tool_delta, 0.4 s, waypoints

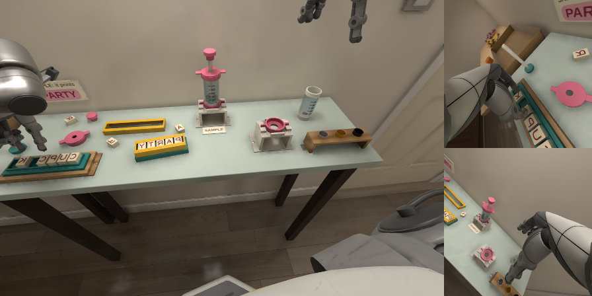R 193 112 405, 0 100 0, -35 0 94, 104, tips 9 -10 133, 25 112 135, 7 113 135, -11 113 131. L -501 372 340, 1 99 -15, 100 -2 -2, 25, tips 14 -22 134, 16 -80 136, 7 -46 79, -11 -44 71. Base. Camera 449, 0 75 67, 100 0 0

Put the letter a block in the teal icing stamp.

R499501501 L569636483504504548501t500500501i500500500m500499502r500500500
